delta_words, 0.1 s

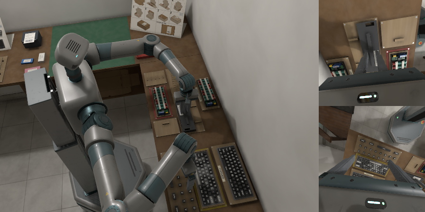R 59 1142 485, 0 100 0, -38 0 93, 128. L 102 1329 957, -1 100 0, -98 -1 -17, 28. Base. Camera 2191, -3 80 60, 100 4 0

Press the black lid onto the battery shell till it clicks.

R away 1 tipaway 0 L right 4 down 5 near 3 tipright 1 B500500500
